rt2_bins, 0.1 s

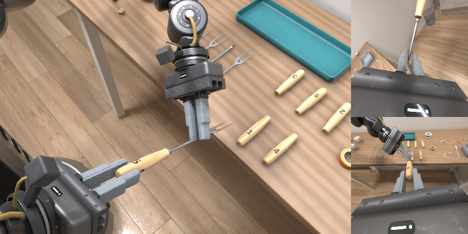R 461 336 225, -12 87 -47, 96 22 16, 19. L 435 490 143, 78 -43 -45, -62 -44 -65, 14. Camera 673 309 664, -47 27 -84, 56 82 -5

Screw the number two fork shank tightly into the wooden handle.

0 128 128 128 132 91 148 255 128 128 128 126 140 121 223
